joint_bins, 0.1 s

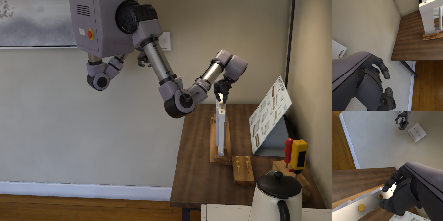R joints 1 32 119 69 -87 -63, 422 -267 257, 20 6 -98, 12 99 9, 6, tips 15 32 124, 22 63 125, 5 44 67, -12 41 60, -27 39 54. L joints -3 2 139 0 -106 -1, 370 286 306, -12 5 -99, -99 0 12, 9, tips 15 -29 108, 22 -63 109, 5 -43 74, -11 -40 66, -27 -37 60. Torso joints 673. Base. Camera -700 -1418 853, 53 76 -37, 81 -59 -3

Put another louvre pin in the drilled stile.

128 128 128 128 128 128 31 128 128 128 128 128 128 128 128 129 128 128 129 128 128 128 128 128 128 128 128 128 24 128 128 128 128 128 128 128 128 128 128 128 128 128 128 128 128 128 128 128
